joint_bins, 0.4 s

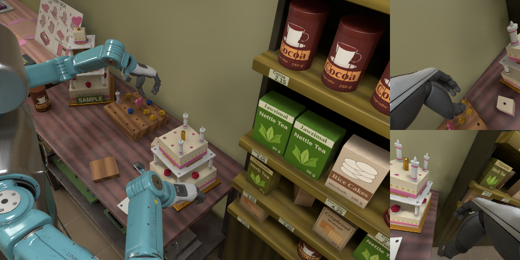R joints 98 67 -93 135 46 -67 93, 490 -211 193, 4 27 -96, 99 -17 -1, 78, tips 15 0 124, 21 93 125, 4 93 125. L joints 69 44 -41 115 41 -99 53, 575 249 247, 2 0 -100, -99 -14 -2, 27, tips 15 -26 124, 24 -68 125, 7 -68 125. Torso joints 186. Base. Camera 247 -720 1007, 35 64 -68, 89 -46 3

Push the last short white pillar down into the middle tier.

128 128 128 128 128 128 128 207 128 128 128 128 128 128 128 128 128 98 168 138 138 119 133 168 72 128 128 128 128 128 128 128 128 128 127 128 128 128
